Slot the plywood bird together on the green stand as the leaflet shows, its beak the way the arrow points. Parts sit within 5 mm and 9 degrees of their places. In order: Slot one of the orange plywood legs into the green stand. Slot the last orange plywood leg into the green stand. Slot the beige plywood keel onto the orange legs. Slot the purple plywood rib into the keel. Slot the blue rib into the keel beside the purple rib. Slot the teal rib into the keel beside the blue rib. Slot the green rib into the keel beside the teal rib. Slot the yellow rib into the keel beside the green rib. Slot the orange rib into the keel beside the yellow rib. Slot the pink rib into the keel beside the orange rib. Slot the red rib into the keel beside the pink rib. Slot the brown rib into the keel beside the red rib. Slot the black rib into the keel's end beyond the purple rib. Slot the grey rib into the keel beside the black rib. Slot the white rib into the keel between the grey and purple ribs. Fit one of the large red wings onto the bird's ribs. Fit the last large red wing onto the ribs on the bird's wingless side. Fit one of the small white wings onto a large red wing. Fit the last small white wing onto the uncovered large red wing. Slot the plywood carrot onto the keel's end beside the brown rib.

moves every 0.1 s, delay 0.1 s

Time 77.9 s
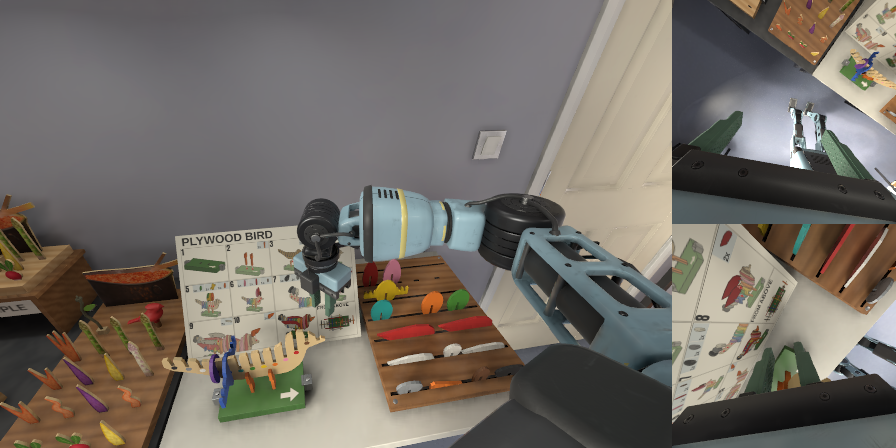C532 R493617349500600500576500435028e568556334 L399537252500600500588500548110e387493176 E472532

R536505519500519500500
R536505518500519500500
R537506518500519500500
R537506518500519500500e524498492
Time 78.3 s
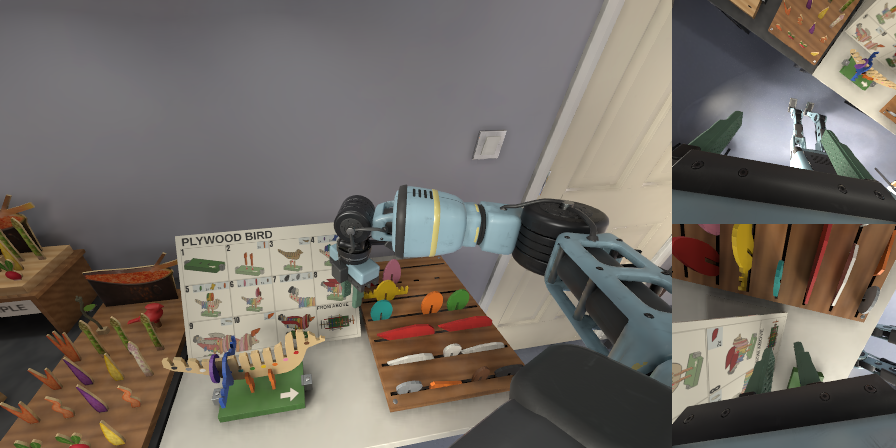C532 R509619358500600500554500416028e581556331 L399537252500600500588500548110e387493176 E472532

R536507518500519500500
R533509517501518500500
R530511514500516499500
R523512511500512499500
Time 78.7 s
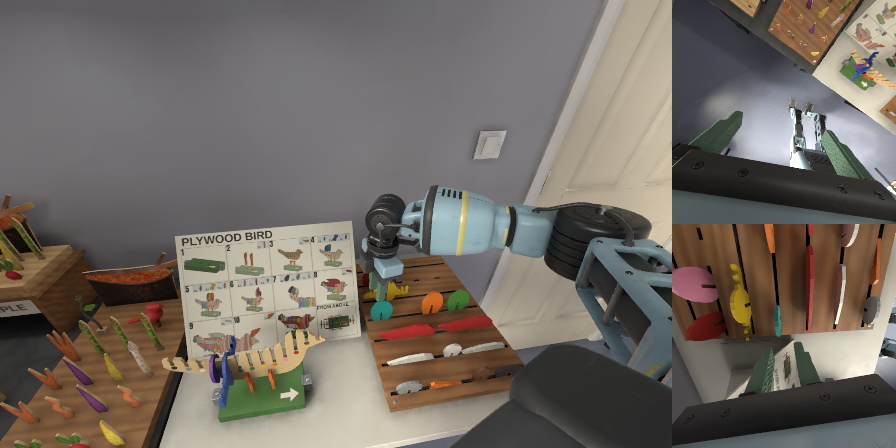C532 R525623365500600500528500404028e591556327 L399537252500600500588500548110e387493176 E472532

R514513507500507500500
R507512504500504500500
R503508501
R500505500
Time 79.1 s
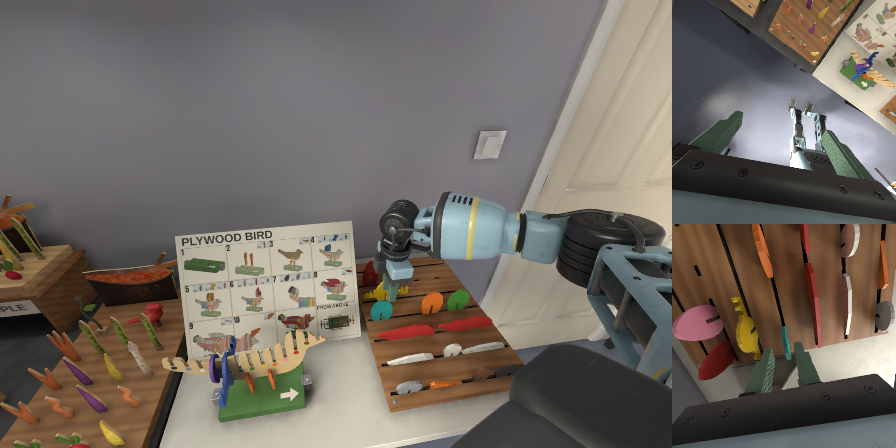C532 R532628369500600500515500401028e594558326 L399537252500600500588500548110e387493176 E472532

hold
hold
R500500500
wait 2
R501507499
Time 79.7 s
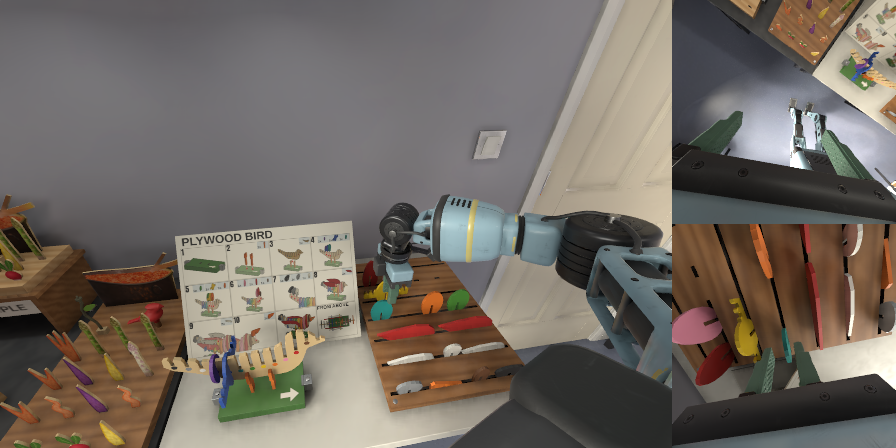C532 R532629369500600500515500401028e594559326 L399537252500600500588500548110e387493176 E472532

R501513499
R501517499
R500516500
R500512500
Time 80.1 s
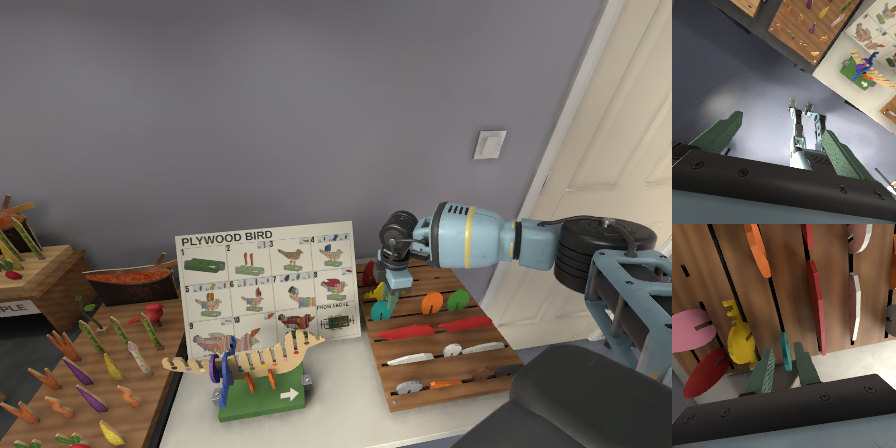C532 R533635368501600500515500401028e593560326 L399537252500600500588500548110e387493176 E472532

R500508500
R500505500
R500503500
hold
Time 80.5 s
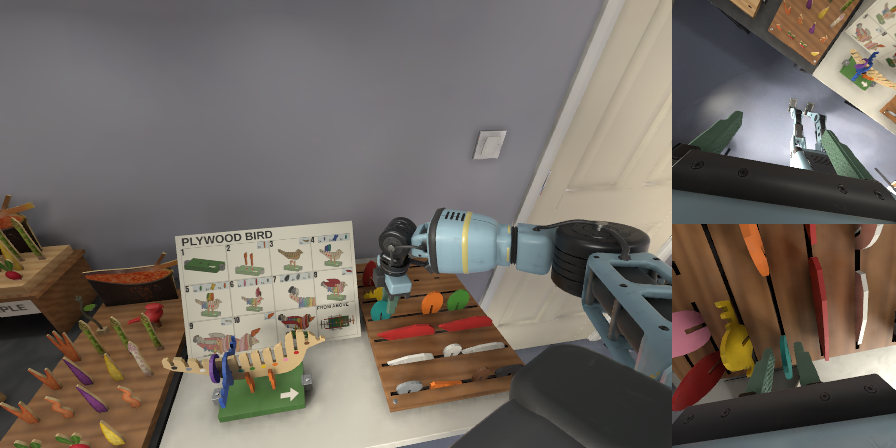C532 R532638368500600500515500401028e593562326 L399537252500600500588500548110e387493176 E472532

hold
R500499500500500501472
hold
R500500500
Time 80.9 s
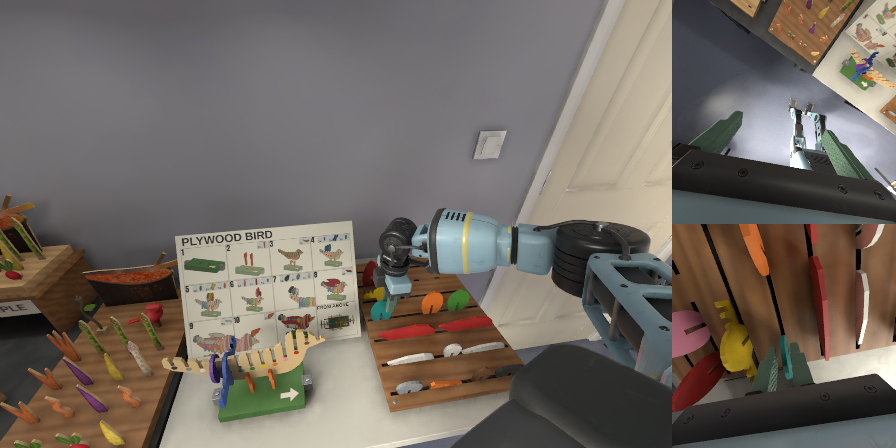C532 R532638368500600500515500401011e593562326 L399537252500600500588500548110e387493176 E472532

hold
R500500500
R500495500
R500488500
R500483500500499500500
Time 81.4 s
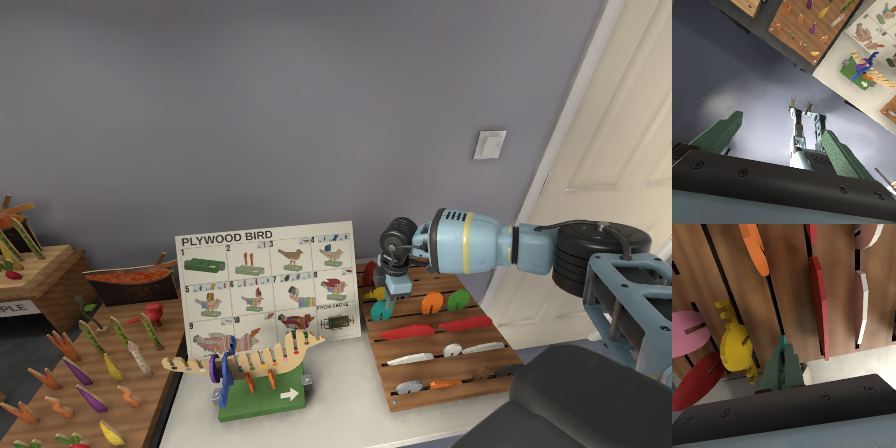C532 R532637368500600500515500401005e593562325 L399537252500600500588500548110e387493176 E472532

R498480498500498500500
R492473494500494499500e500487501
R486464489500490499500
R481458484500485500500
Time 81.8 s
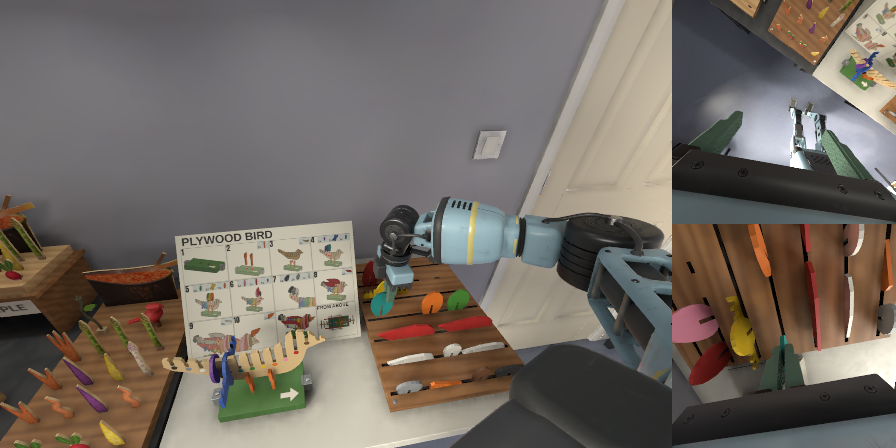C532 R531628367500600500519500402005e594558326 L399537252500600500588500548110e387493176 E472532

R477456480500482500500
R475455480500481500500
R475458480499481499500
R474462480499481499500
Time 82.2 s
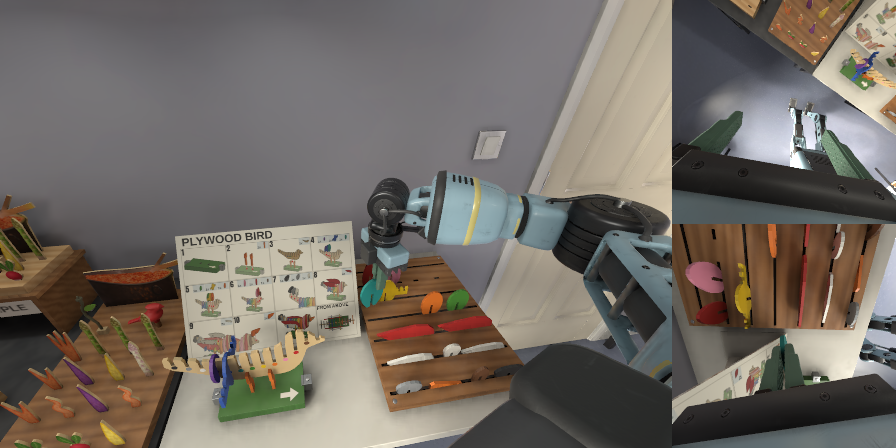C532 R521609360500600501543501410005e591552327 L399537252500600500588500548110e387493176 E472532

R471467480500481500500
R469472481500481500500e478486508
R468477482500481500500e474486508
R466482482500481500500
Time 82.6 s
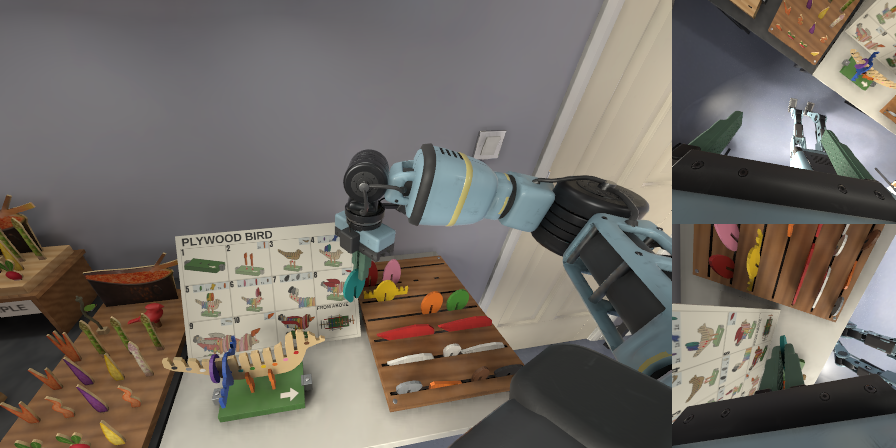C532 R509594351500600501567500426005e583546331 L399537252500600500588501548110e387493176 E472532

R464485483500481500500
R463491483500481500500
R461494484500481500500
R460498484500481500500
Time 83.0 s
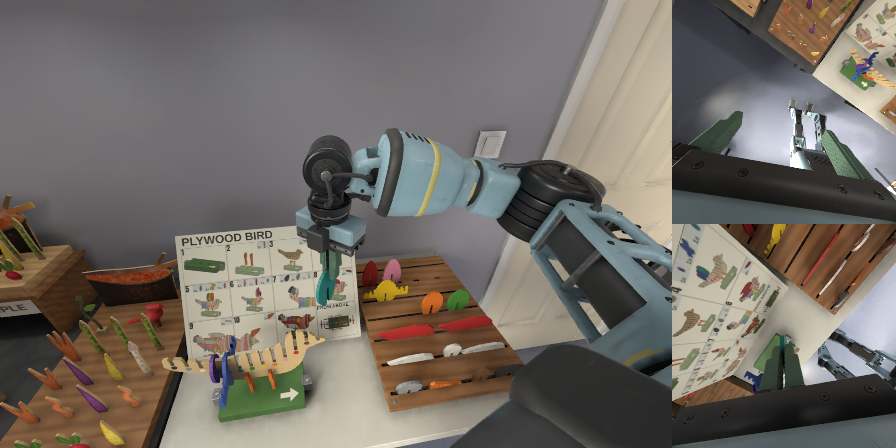C532 R494588343501600501586500448005e569543333 L399537252500600500588501548110e387493176 E472532

R459500484500481501500
R459500484500481501500
R459501485500481500500
R459503485500481500500
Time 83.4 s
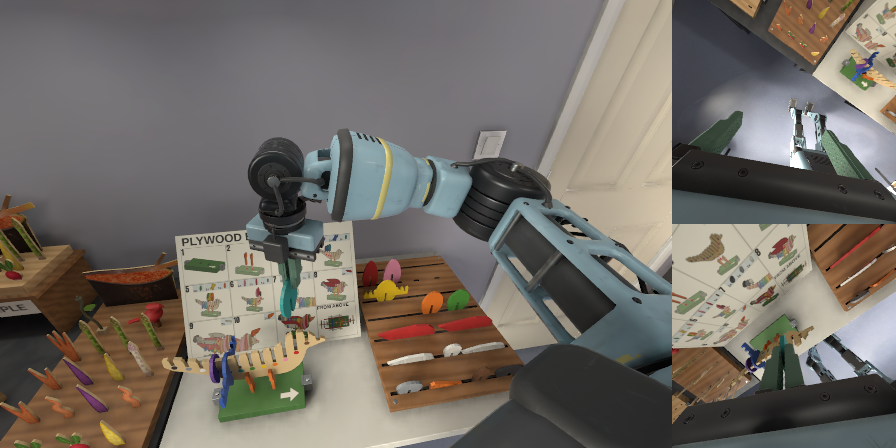C532 R476587336500600501597500475005e553542334 L399537252500600500588501548110e387493176 E472532

R460505485500481500500e462498493
R462510485500482501500
R466515487501484501500
R475522490500489500500
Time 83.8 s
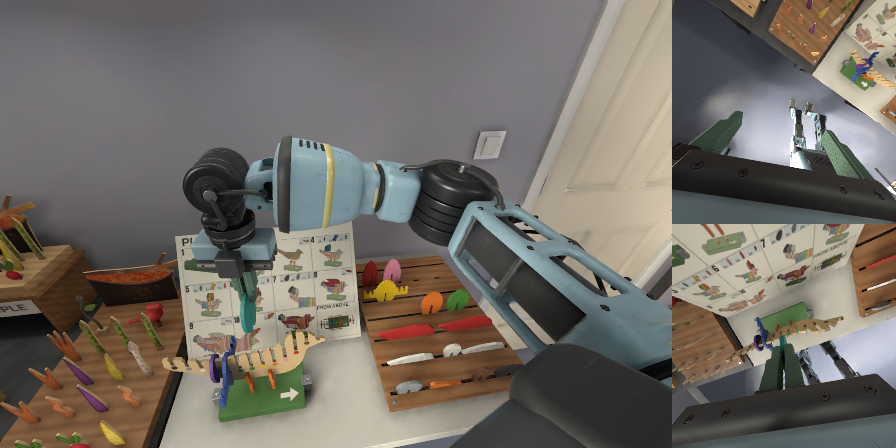C532 R459590330500600501600500503005e535543332 L399537252500600500588500548110e387493176 E472532

R485522495500493500500
R494519498
R499513499
R500509500
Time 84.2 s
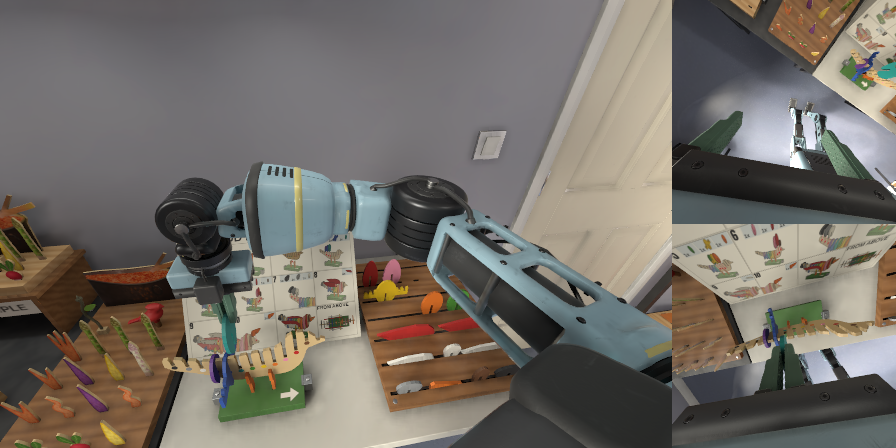C532 R451599327500600501599500515005e528547329 L399537252500600500588500548110e387493176 E472532

R500506500
R500503500
hold
hold
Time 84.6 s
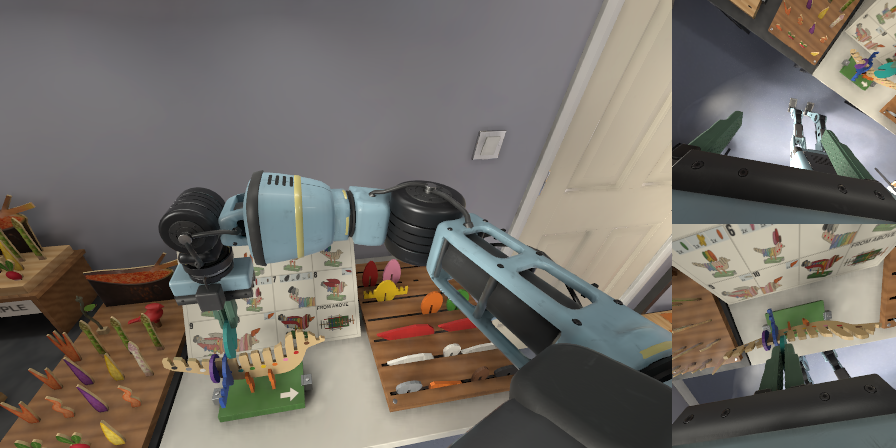C532 R451602327500600501599500515005e528549330 L399537252500600500588500548110e387493176 E472532

hold
hold
R500506500
R500512500499499499500
R500516500
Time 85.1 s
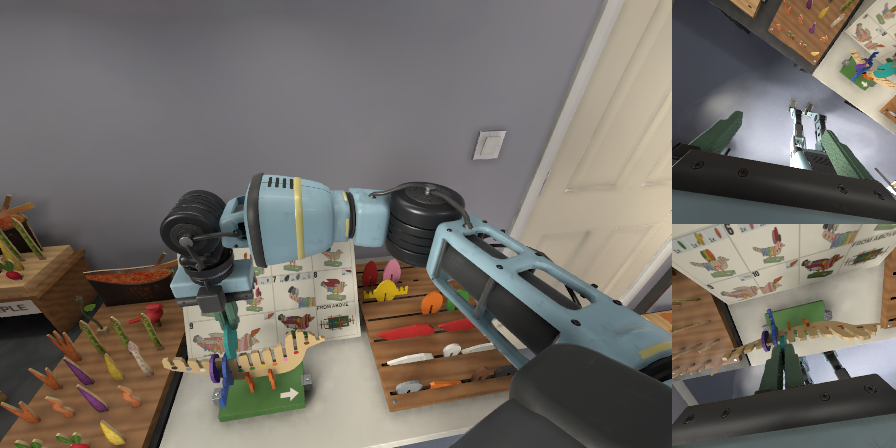C532 R451603327500600500599500515005e528549330 L399537252500600500588500548110e387493176 E472532

R500517500
R500517500
R500516500
R500514500
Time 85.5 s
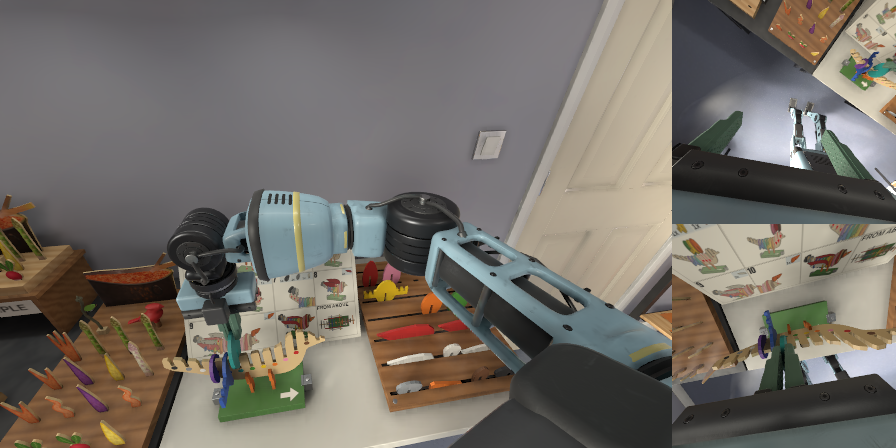C532 R451610327501600500599499516005e528553329 L399537252500600500588500548110e387493176 E472532

R500511500
R500509500
R500510500
R500513500
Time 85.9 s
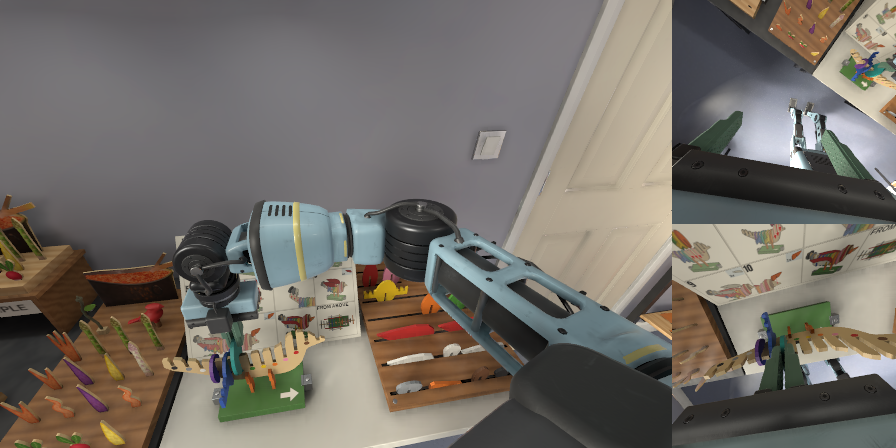C532 R451615327501600500599499516005e528556329 L399537252500600500588500548110e387493176 E472532

R500515500
R500515499501500500500
R500514499
R500510499
